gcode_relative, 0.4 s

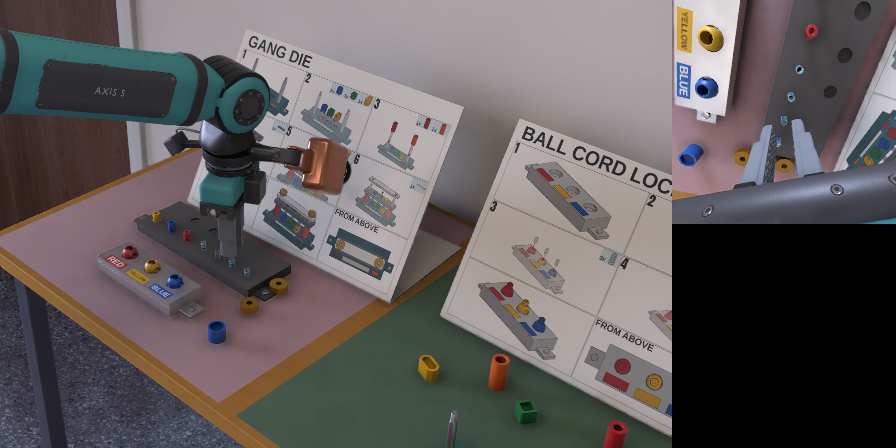R 580 -219 55, 0 0 -100, 98 20 0, 18. Camera -413 -825 837, 77 35 -54, 43 -90 3

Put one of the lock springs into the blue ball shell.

G91 G1 X0.5 Y0.4 Z-14.7
